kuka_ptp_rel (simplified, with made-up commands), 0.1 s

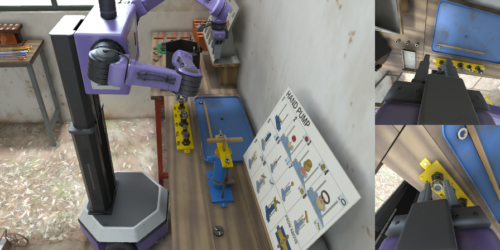R joints 77 -1 76 95 -77 -93 62, 326 113 64, 0 0 -100, 90 -43 0, 31. L joints 115 48 70 106 -43 -101 91, 485 187 270, 0 0 -100, 9 -100 0, 36. Torso joints 808. Base. Camera 339 -1198 931, 1 79 -62, 100 0 2

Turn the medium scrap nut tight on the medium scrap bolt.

R: PTP_REL {A1 -0.92, A2 0.25, A3 0.72, A4 0.15, A5 -0.61, A6 -0.95, A7 -12.04}
